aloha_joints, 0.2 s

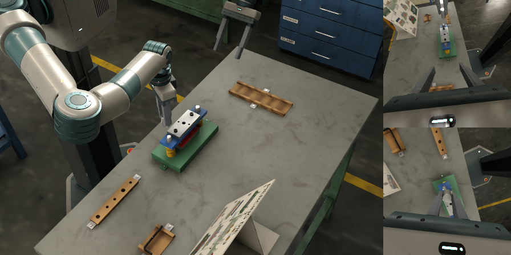R joints 85 27 -103 126 -102 81 -138, 439 -73 201, -1 0 -100, -86 52 0, 29. L joints 81 75 -100 117 -63 52 -66, 465 282 239, -2 -64 -77, -100 4 0, 79. Torso joints 896. Base. Camera 1090 -808 1214, -40 54 -74, 84 55 -6
[1.421, 1.309, -1.748, 2.040, -1.103, 0.909, -1.160, 0.62, 1.492, 0.469, -1.794, 2.199, -1.779, 1.408, -2.414, 0.23, 0.896, 0.000, 0.000, 0.000]

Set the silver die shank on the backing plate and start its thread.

[1.421, 1.309, -1.748, 2.041, -1.103, 0.908, -1.160, 0.62, 1.475, 0.312, -1.792, 2.080, -1.781, 1.403, -2.530, 0.14, 0.896, 0.000, 0.000, 0.000]
